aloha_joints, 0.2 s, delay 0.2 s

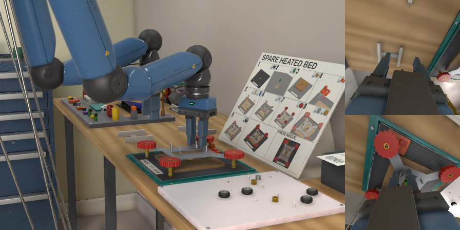R joints -25 16 86 0 -101 -9, 491 -25 42, 0 0 -100, 56 -83 0, 25. L joints 1 3 108 0 -111 -2, 447 226 75, 0 1 -100, -1 -100 -1, 64. Torso joints 727. Base. Camera -97 -1289 405, 37 91 -20, 93 -38 0
[0.023, 0.056, 1.882, -0.008, -1.939, -0.035, 0.68, -0.436, 0.274, 1.493, -0.001, -1.766, -0.159, 0.26, 0.727, 0.000, 0.000, 0.000]

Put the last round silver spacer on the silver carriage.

[0.022, 0.057, 1.881, -0.009, -1.940, -0.034, 0.68, -0.377, 0.270, 1.578, 0.007, -1.850, -0.149, 0.26, 0.727, 0.000, 0.000, 0.000]
